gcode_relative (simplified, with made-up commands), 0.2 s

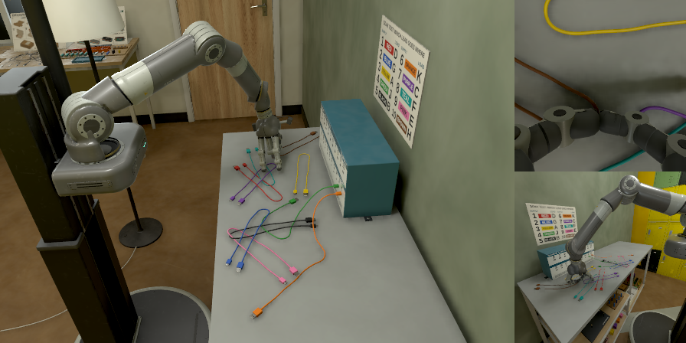R 600 404 23, 24 -10 -97, -32 -95 2, 0, tips 0 -12 158, 30 98 175, 0 6 161, -30 105 171. Base. Camera 510 -1015 893, 0 83 -55, 100 -4 -5

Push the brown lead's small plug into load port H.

G91 G1 X0.0 Y0.0 Z0.0 A0.0 B0.0 C0.0 S0.1
M100 (index) 0.0 -2.4 0.9
M100 (ring) 0.0 -4.4 1.9
